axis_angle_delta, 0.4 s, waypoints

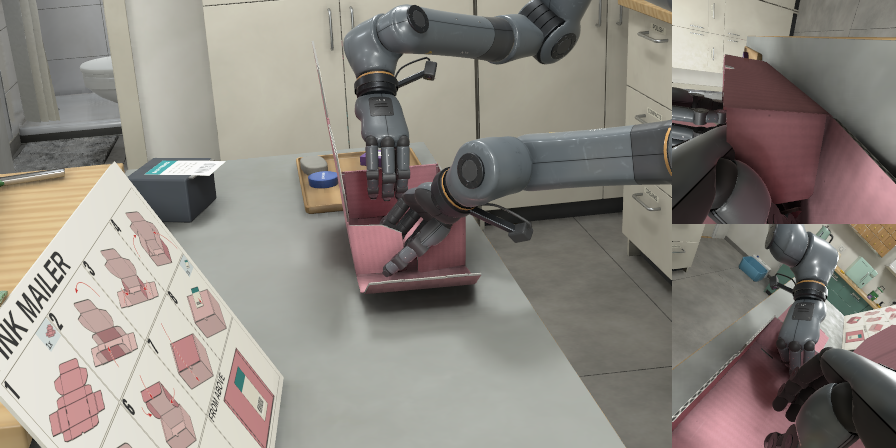R 468 -44 856, 5 1 -100, -4 100 1, 22, tips 17 28 123, 25 66 125, 6 66 125, -14 66 121. L 482 101 797, 67 1 -74, -1 100 1, 1, tips 12 -23 124, 23 -36 117, 6 -44 119, -13 -46 119. Base. Camera 555 1355 1321, 0 -94 -35, -100 3 -7

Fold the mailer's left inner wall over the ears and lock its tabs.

right position: 0.4 0.3 -5.1; rotation: 0.09 1.00 0.03 2.3; gripper: 2.2; thumb: 0.0 -0.1 0.0; index: 0.0 0.0 0.0; middle: 0.0 0.0 0.0; ring: 0.0 0.0 0.0
left position: 0.0 0.2 -0.8; rotation: 0.04 -1.00 -0.05 1.8; gripper: 0.0; thumb: 0.1 -0.7 -0.1; index: 0.0 0.4 -0.3; middle: 0.0 0.0 0.0; ring: 0.0 0.0 0.0
base: 0.0 0.0 0.0
